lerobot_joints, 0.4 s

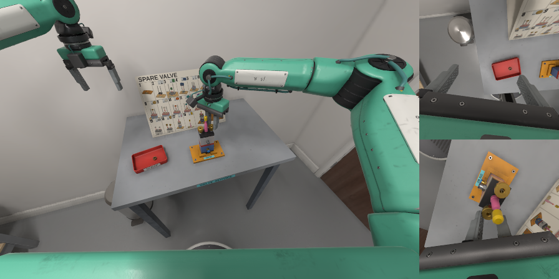R joints 104 20 -97 94 -77 86 -70, 574 -16 163, 0 0 -100, 60 80 0, 22. L joints 124 50 -109 83 110 -100 31, 625 378 302, 0 0 -100, 0 -100 0, 110. Torso joints 589. Camera 137 0 531, 69 -1 -72, -1 -100 0
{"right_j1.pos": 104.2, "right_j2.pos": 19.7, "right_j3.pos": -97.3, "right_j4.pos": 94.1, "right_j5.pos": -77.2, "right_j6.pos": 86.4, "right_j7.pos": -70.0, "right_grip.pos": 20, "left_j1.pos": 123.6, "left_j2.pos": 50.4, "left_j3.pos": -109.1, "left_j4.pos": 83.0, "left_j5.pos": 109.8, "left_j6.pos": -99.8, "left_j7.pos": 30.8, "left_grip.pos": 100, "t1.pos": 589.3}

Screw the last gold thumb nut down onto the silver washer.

{"right_j1.pos": 105.2, "right_j2.pos": 19.7, "right_j3.pos": -98.6, "right_j4.pos": 94.4, "right_j5.pos": -76.2, "right_j6.pos": 85.4, "right_j7.pos": -50.6, "right_grip.pos": 12, "left_j1.pos": 123.6, "left_j2.pos": 50.5, "left_j3.pos": -109.1, "left_j4.pos": 83.0, "left_j5.pos": 109.8, "left_j6.pos": -99.8, "left_j7.pos": 30.8, "left_grip.pos": 100, "t1.pos": 589.3}
